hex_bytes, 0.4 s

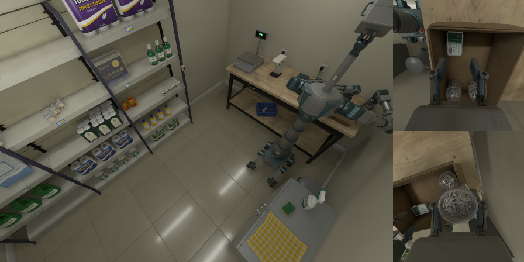R 1528 1269 1050, 23 96 12, 45 1 -89, 49. L 1343 1322 1167, -11 99 13, 74 0 67, 53. Base. Camera 2365, -7 82 57, 100 8 0

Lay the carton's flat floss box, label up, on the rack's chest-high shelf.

8008008008008008008558097ACAC88137FA806FEE800800800
